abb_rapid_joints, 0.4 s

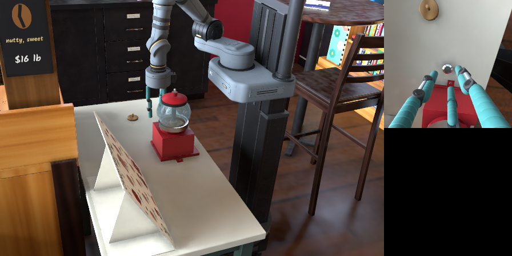R joints 60 -81 37 137 -2 8 -122, 379 -44 92, -1 0 -100, -63 -78 1, 46. Torso joints 789. Camera 845 1410 920, -34 -79 -50, -93 36 6
MoveAbsJ [60.4,-81.4,36.8,136.6,-2.4,8.4,-121.9], vmax, fine, tool0;
g_MoveTo 46.4;
Set_torso [789.0];

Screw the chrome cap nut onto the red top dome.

MoveAbsJ [61.9,-83.1,45.8,134.9,-0.2,-0.7,-119.3], vmax, fine, tool0;
